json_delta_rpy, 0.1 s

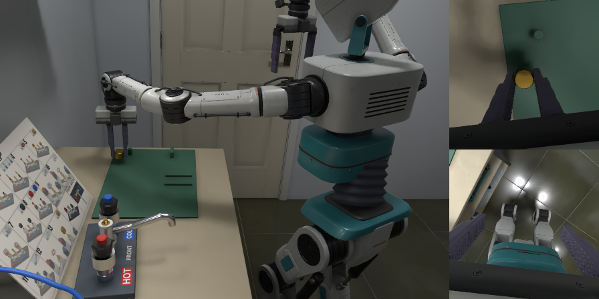R 302 40 361, 0 0 -100, 0 -100 0, 128. L 513 582 50, 0 0 -100, -37 -93 0, 31. Base. Camera -692 910 685, 76 -48 -45, -51 -86 6

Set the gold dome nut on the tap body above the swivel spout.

{"left": {"position": {"x": -19.1, "y": 7.2, "z": 15.4}, "rotation": {"roll": 0.1, "pitch": 0.0, "yaw": 2.5}, "grip": 0.20}}
